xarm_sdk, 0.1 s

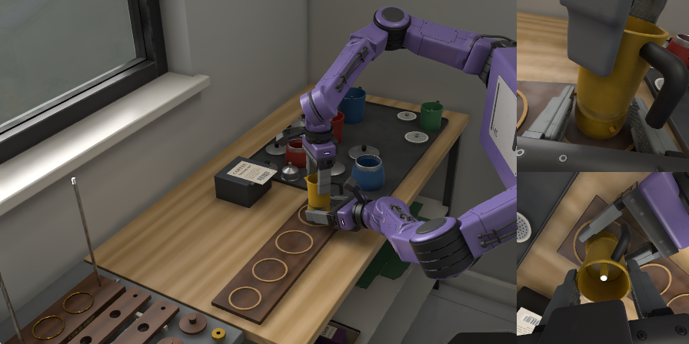R 522 -104 115, 0 1 -100, -33 94 1, 58. L 517 -101 37, 73 -61 -31, -64 -76 0, 67. Camera 592 1180 940, 5 -85 -52, -100 -3 -5
right.set_servo_cartesian([522.4, -104.1, 114.7, 179.5, 0.3, -160.4])
right.set_gripper_position(526)
left.set_servo_cartesian([517.4, -101.3, 37.1, -179.5, -72.2, -40.6])
left.set_gripper_position(608)

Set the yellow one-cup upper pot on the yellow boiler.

right.set_servo_cartesian([522.6, -104.8, 108.0, 180.1, 0.2, -160.5])
right.set_gripper_position(436)
left.set_servo_cartesian([518.2, -102.1, 37.0, -179.7, -72.1, -40.4])
left.set_gripper_position(246)
